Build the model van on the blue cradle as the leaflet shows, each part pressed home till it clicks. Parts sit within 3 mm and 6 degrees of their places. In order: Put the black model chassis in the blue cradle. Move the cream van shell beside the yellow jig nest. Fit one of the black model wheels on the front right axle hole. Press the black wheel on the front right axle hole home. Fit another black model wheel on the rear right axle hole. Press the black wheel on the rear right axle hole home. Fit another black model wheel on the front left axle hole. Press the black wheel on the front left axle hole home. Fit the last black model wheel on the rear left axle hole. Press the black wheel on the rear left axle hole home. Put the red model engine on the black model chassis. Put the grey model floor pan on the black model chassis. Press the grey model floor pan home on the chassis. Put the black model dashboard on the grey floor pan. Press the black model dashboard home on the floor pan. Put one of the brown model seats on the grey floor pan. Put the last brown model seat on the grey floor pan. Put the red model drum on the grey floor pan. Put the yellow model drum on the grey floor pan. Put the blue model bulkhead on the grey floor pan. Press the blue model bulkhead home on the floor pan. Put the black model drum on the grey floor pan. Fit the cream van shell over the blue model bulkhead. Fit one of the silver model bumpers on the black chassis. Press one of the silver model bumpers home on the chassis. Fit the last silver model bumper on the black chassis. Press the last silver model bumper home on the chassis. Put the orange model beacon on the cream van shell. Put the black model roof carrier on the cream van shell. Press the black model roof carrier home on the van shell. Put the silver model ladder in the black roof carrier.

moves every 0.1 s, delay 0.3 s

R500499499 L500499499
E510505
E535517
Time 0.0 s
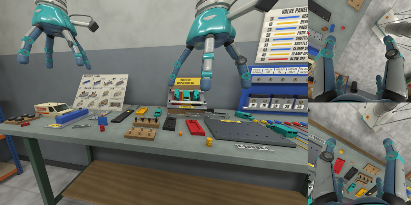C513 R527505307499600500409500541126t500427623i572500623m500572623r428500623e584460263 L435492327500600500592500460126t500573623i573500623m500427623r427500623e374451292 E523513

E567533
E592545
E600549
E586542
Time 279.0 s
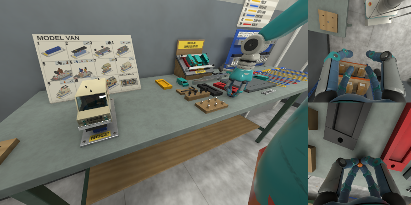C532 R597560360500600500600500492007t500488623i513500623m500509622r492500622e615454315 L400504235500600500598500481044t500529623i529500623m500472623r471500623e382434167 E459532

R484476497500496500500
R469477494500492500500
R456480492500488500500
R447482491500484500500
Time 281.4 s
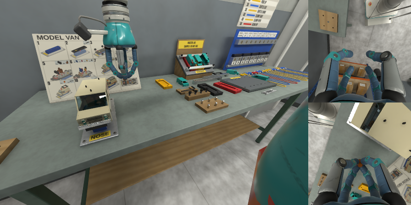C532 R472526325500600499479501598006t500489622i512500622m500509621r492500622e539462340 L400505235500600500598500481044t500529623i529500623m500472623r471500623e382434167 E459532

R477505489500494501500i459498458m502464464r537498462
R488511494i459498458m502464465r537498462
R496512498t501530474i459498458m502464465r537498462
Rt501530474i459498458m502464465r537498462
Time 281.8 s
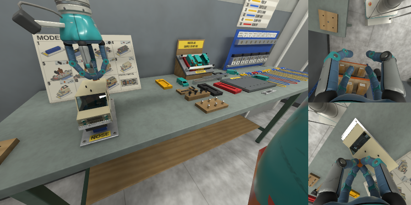C532 R456524318500600498463502593006t500489622i512500622m500509621r492500622e525464336 L400504235500600500598500481044t500529623i529500623m500472623r471500623e382433167 E459532

Rt501530474i459498458m502464465r537498462
Rt501530474i459498457m502464465r537498462
Rt501530474i459498457m502464465r537498462
R501499500i459498458m502464466r537498463
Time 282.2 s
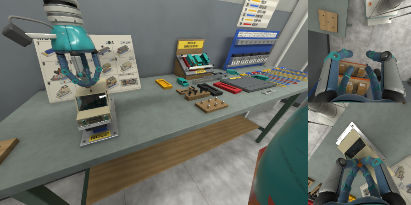C532 R454528317500600498463502593006t500489622i512500622m500509621r492500622e524466335 L400504235500600500598500481044t500529623i529500623m500472623r471500623e382433167 E459532

R501500501498500501500i459498458m502464466r537498463
R501501501498500502500i459498458m502464466r537498463
R501502500t501530474i459498457m502464466r537498463
R501503499t501530474i459498457m502464466r537498463
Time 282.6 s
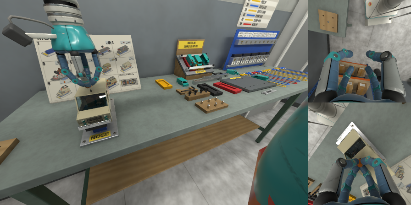C532 R454528317499600498462502593006t500489622i512500622m500509621r492500622e524466336 L400504235500600500598500481044t500529623i529500623m500472623r471500623e382433167 E459532

R501503499t501530474i459498457m502464466r537498463
R500502500t501530474i459498457m502464466r537498463
R500501500t501530474i459498457m502464466r537498463
R501502499t501530474i459498457m502464466r537498463
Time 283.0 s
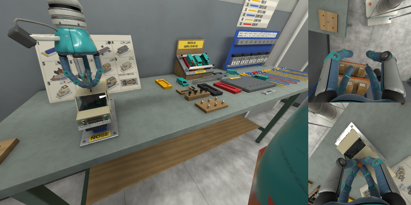C532 R454530318498600496463503593006t500489622i512500622m500509621r492500622e525467336 L400504235500600500598500481044t500529623i529500623m500472623r471500623e382434167 E459532

R501502499t501530474i459498456m502465466r537498463
R500501499t501530474i459498456m502465466r537498463
Rt501530474i459498456m502465466r537498463
Rt501530474i459498457m502465467r537498464
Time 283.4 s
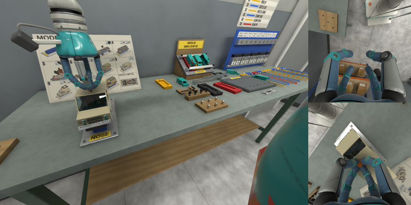C532 R454531318498600497463502593006t500489622i512500622m500509621r492500622e525468336 L400504235500600500598500481044t500529623i529500623m500472623r471500623e382434167 E459532

Rt501530474i459498457m502465467r537498464
Rt501530474i459498456m502465467r537498464
R500500499t501530474i459498456m502465467r537497464
R500503499t501530474i459498456m502465467r537497464
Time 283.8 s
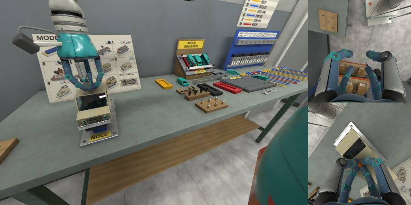C532 R454532318498600497463502593006t500489622i512500622m500509621r492500622e525468336 L400504235500600500598500481044t500529623i529500623m500472623r471500623e382434167 E459532

R501505499t501530474i459498456m502465467r537497464
R501507499t501530474i459498458m502465468r537497464
R500509499t501530474i459498458m502465467r537497464
R500511499t501530474i460498458m502465467r537497464
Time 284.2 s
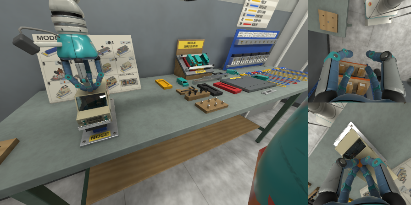C532 R453532318498600497463502593006t500489622i512500622m500509621r492500622e524468336 L400504235500600500598500481044t500529623i529500623m500472623r471500623e382434167 E459532

R501512499t500529476i460500461m500463462r538500460
hold
L499499500
hold
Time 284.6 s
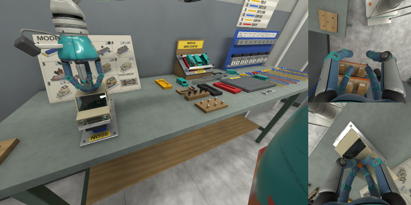C532 R453533318497600497463502593006t500489622i512500622m500509621r492500622e524469336 L400504235500600500598500481044t500529623i529500623m500472623r471500623e382434167 E459532

hold
R500504499t500517490i475500484m500477484r523500483
R500499499t500499500i499500500m500499500r501500500
R500498499t500499500i501500500m500501500r499500500
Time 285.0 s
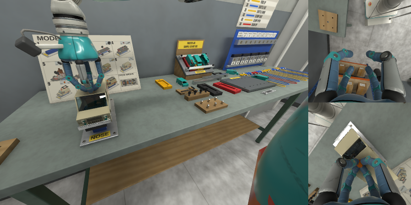C532 R453533318497600497463502593006t500489622i512500622m500508621r492500621e524469336 L400504235500600500598500481044t500529623i529500623m500472623r471500623e382434167 E459532

Rt500498499i502500499m500502499r498500499
Rt500499499i501500499m500501499r499500499
hold
hold
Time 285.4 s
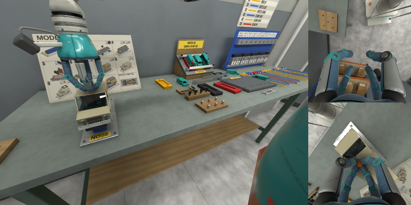C532 R454532318498600496463502593011t500486623i514500623m500511622r490500623e525469336 L400504235500600500598500481044t500529623i529500623m500472623r471500623e382433167 E459532

hold
R503486499e502490500 Le500499500
R506473499e507483502
R519468501500499500500m500501500r499500500e518481506
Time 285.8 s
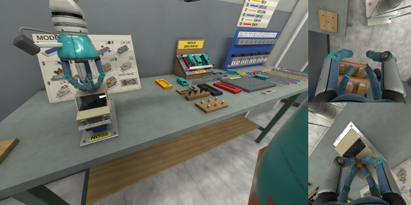C532 R454532318498600497463502593013t500486622i515500622m500512621r489500622e525469336 L400504235500600500598500481044t500529623i529500623m500472623r471500623e382433167 E459532

R535472503t500499501i500500501m500503501r496500501
R547472506501498500500i501500501m500504501r495500501
R554473507502498499500t500498501
R556475506501498499500m500502501
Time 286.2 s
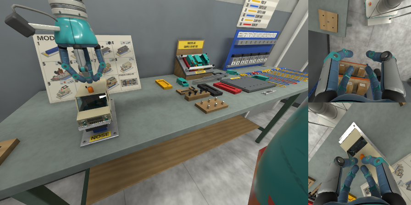C532 R459522318498600496462502592013t500486622i515500622m500512621r488500622e533461339 L400504234500600500598500481044t500529623i529500623m500472623r471500623e382433167 E459532

R554477505501497499500
R550480505i501500500
R544482505501498499500m500501500
R537484504
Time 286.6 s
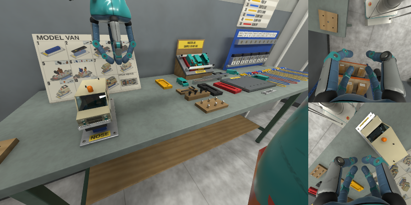C532 R482511321498600499459501591019t500484623i516500623m500516623r484500623e555454341 L400504235500600500598500481044t500529623i529500623m500472623r471500623e382433167 E459532

R532487503500499499500
R526489502500499499500e526490492
R519491501e520493494
R510494501e510498497
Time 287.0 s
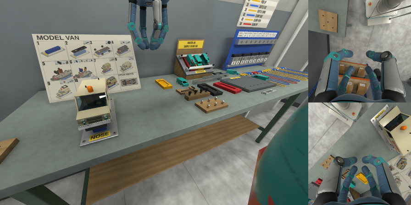C532 R500504323499600500457499590020t500483623i517500623m500517623r484500623e573451339 L400504235500600500598500481044t500529623i529500623m500472623r471500623e382433167 E459532

R504498500e503500499
hold
hold
B499500499
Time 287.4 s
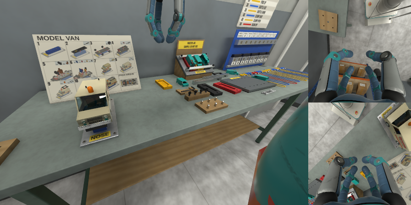C532 R507502324499600500456500590020t500483623i517500623m500517623r484500623e578449337 L400504235500600500598500481044t500529623i529500623m500472623r471500623e382433167 E459532

B497500493
B492500483
B485500469
L503498498 B479500454
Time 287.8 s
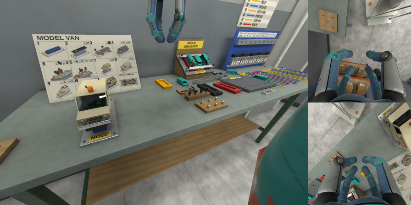C532 R507502324500600500456500590020t500483623i517500623m500517623r484500623e579449336 L400504235500600500598500481044t500529623i529500623m500472623r471500623e382433167 E459532

R503498498 L503498499 B474500440
R502499500 B469500427
B465499416
B462499408
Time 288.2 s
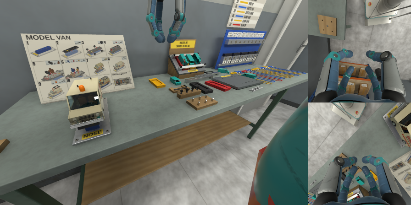C532 R507501324500600500456500590020t500483623i517500623m500517623r484500623e581449334 L401504235500600500598500481044t500529623i529500623m500472623r471500623e382433168 E460532

R501498498 L501499499 B460498401
B459496397
R501499500 L500499501 B460495395
B461494396
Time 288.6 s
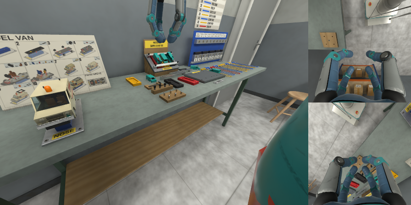C532 R507502324500600500456500590020t500483623i517500623m500517623r484500623e583449333 L401504235500600500598500481044t500529623i529500623m500472623r471500623e382433169 E459532

B463492400
B467490407
B472488416
B477487424
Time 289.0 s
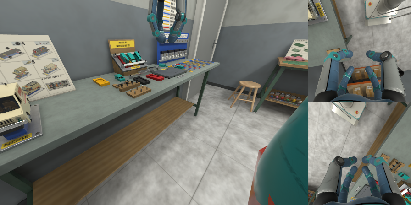C532 R508502324500600500456500590020t500483623i517500623m500517623r484500623e583449333 L401504235500600500598500481044t500529623i529500623m500472623r471500623e382433169 E459532

R499500501 B483487433
R499499500 L500499499 B489485446
B496484462
R498499500 L499499500 B504484471
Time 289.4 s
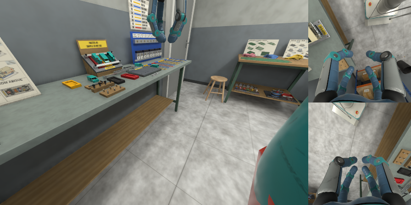C532 R508502324500600500456500590020t500483623i517500623m500517623r484500623e581449335 L401504235500600500598500481044t500529623i529500623m500472623r471500623e382433169 E459532

L499499500 B512483478
B519483485
R498500501 L499500500 B525483490
B531483485
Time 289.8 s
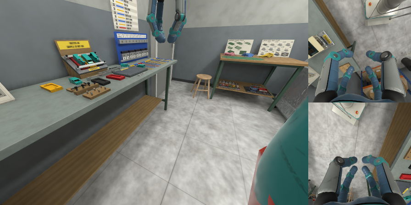C532 R507501324500600500456500590020t500483623i517500623m500517623r484500623e580449337 L401504235500600500598500481044t500529623i529500623m500472623r471500623e381433170 E459532

B538482477
R501500502 B544481469
R501500502 L500499502 B549481461
B554480455
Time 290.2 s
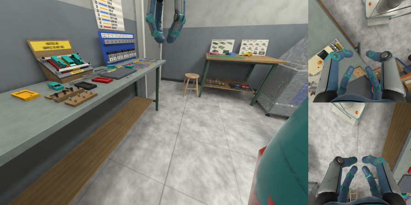C532 R507501324500600500456500590020t500483623i517500623m500517623r484500623e579449338 L400504235500600500598500481044t500529623i529500623m500472623r471500623e380434171 E459532

L500499501 B557479451
L500499502 B560478447
R501499500 B564477442
B566475440
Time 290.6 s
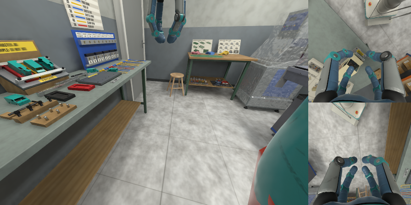C532 R507502324500600500456500590020t500483623i517500623m500517623r484500623e580449337 L400504235500600500598500481044t500529623i529500623m500472623r471500623e379434173 E459532

B566474438
B566473438
R501498500 B565471441
B565470443
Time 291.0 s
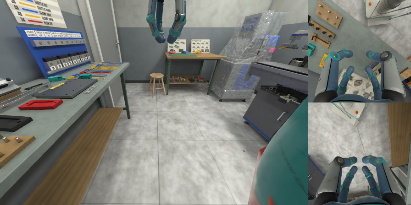C532 R507502324500600500456500590020t500483623i517500623m500517623r484500623e580449337 L400504235500600500598500481044t500529623i529500623m500472623r471500623e378433174 E459532

B563468444
L501499501 B560467445
B557465451
B553463457
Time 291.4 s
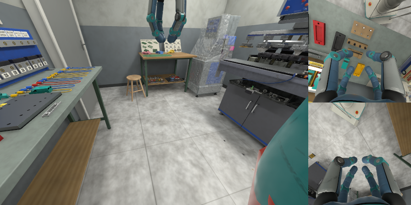C532 R507502324500600500456500590020t500483623i517500623m500517623r484500623e580449337 L400504235500600500598500481044t500529623i529500623m500472623r471500623e378433174 E459532

B547462462
B542461469
L501498498 B536460477
B530459484
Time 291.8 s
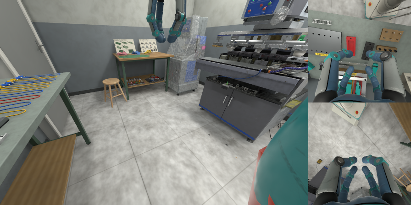C532 R507502324500600500456500590020t500483623i517500623m500517623r484500623e580449337 L401504235500600500598500481044t500529623i529500623m500472623r471500623e379433172 E460532

R500499499 B523458491
L502498498 B516457499
B508456508
B502455516
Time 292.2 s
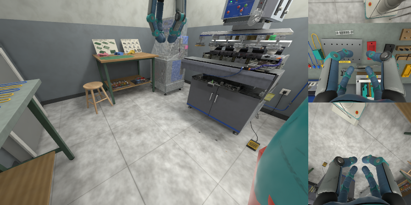C532 R507502324500600500456500590020t500483623i517500623m500517623r484500623e579449337 L401504235500600500598500481044t500529623i529500623m500472623r471500623e381433169 E459532

L502498497
hold
hold
hold
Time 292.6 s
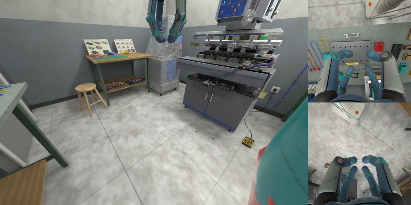C532 R507502324500600500456500590020t500483623i517500623m500517623r484500623e577449338 L401504235500600500598500481044t500529623i529500623m500472623r471500623e383433165 E459532

hold
hold
hold
hold
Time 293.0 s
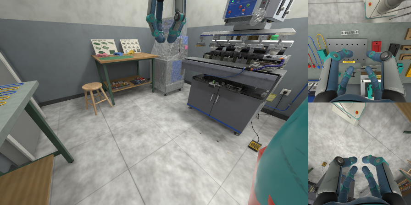C532 R507502324500600500456500590020t500483623i517500623m500517623r484500623e579449336 L401504235500600500598500481044t500529623i529500623m500472623r471500623e382433167 E459532

hold
L489505495500497500500t500504500i504500500m500495500r496500500 B500500500
L477512491500492500500t500513500i513500500m500487500r487500500
L466518488500487500500t500520500i520500500m500480500r480500500
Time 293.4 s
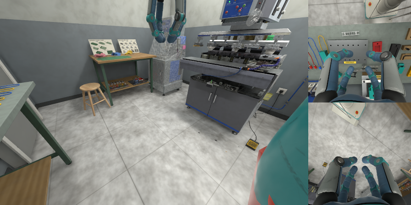C532 R507502324500600500456500590020t500483623i517500623m500517623r484500623e579449337 L401504235500600500598500481044t500529623i529500623m500472623r471500623e382433167 E459532

R503498498 L461521486500483500500t500524500i525500500m500475500r475500500
L456523482501478500500t500526500i527500500m500473500r473500500
L449528480500472500500t500519500i522500500m500478500r478500500e498512486
R498499501 L446530480500468500500t500512499i513500499r487500499
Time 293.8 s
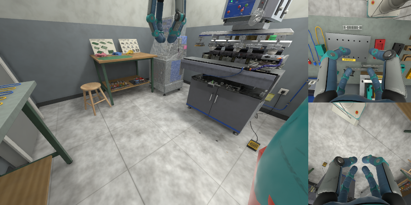C532 R507502324500600500456500590020t500483623i517500623m500517623r484500623e580449336 L390510231500600500600500495074t500545624i543500623m500457624r457500624e381439161 E460532

R499500501 L446529480500466501500m500494499
R500499499 L446529478500465501500
L447529478500466501500
L448529480500468500500r499500500
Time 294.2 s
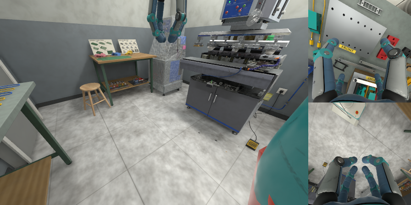C532 R507502324500600500456500590020t500483623i517500623m500517623r484500623e579449336 L367523223501600500592499538123t500568623i568500623m500432624r432500624e380445156 E459532

L451528482500471500500e493514514
L456526484500476501500e493514516
L462524486500481501500
L469523488501485501500
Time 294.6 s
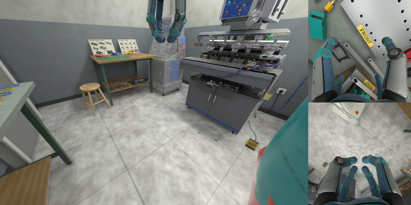C532 R507502324500600500456500590020t500483623i517500623m500517623r484500623e579449337 L344537214501600500562500578125t500569623i569500623m500431623r431500623e377451160 E459532

L476522490501489501500
L485520494500494501500
L493517497500498500500
L498510499500499500500
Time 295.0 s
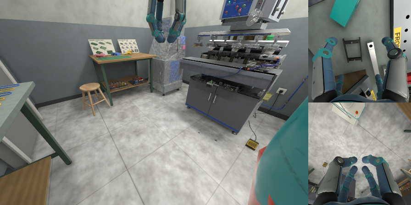C532 R507502324500600500456500590020t500483623i517500623m500517623r484500623e579449337 L328548208500600500539500592125t500569623i569500623m500431623r430500623e374459166 E459532

hold
hold
hold
L500502497t500495500i496500500m500504500r504500500
